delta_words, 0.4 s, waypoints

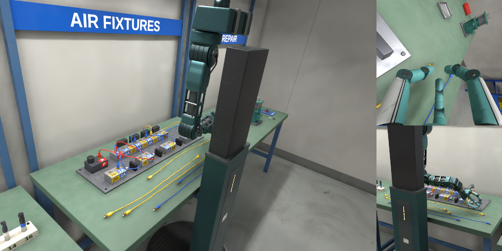R 238 652 1396, 47 56 68, 88 -41 -26, 27, tips 0 -22 153, 19 11 152, -19 11 153. Base. Camera 730, 5 41 91, 99 -12 0

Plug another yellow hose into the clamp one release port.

R left 2 down 35 away 3 cw 1 tipright 1 open 1t500500500i500500500m500500500 B500500500
